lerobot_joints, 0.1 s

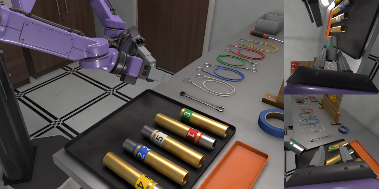R joints 52 101 96 118 -18 16 75, 511 -448 173, 87 7 -48, 27 -90 34, 47. L joints 66 -5 79 67 -2 18 -16, 513 -285 127, 43 -82 -37, -26 28 -92, 35. Torso joints 817. Camera 323 -1074 553, 17 81 -56, 98 -21 0
{"right_j1.pos": 52.1, "right_j2.pos": 100.8, "right_j3.pos": 95.8, "right_j4.pos": 118.3, "right_j5.pos": -17.8, "right_j6.pos": 16.0, "right_j7.pos": 74.9, "right_grip.pos": 50, "left_j1.pos": 65.8, "left_j2.pos": -5.3, "left_j3.pos": 79.0, "left_j4.pos": 67.4, "left_j5.pos": -2.1, "left_j6.pos": 18.5, "left_j7.pos": -15.9, "left_grip.pos": 37, "t1.pos": 816.9}

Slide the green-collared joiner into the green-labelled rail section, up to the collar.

{"right_j1.pos": 49.4, "right_j2.pos": 93.7, "right_j3.pos": 99.4, "right_j4.pos": 115.0, "right_j5.pos": -8.4, "right_j6.pos": 30.2, "right_j7.pos": 67.9, "right_grip.pos": 50, "left_j1.pos": 65.7, "left_j2.pos": -5.3, "left_j3.pos": 79.1, "left_j4.pos": 67.4, "left_j5.pos": -2.2, "left_j6.pos": 18.4, "left_j7.pos": -15.9, "left_grip.pos": 26, "t1.pos": 816.9}
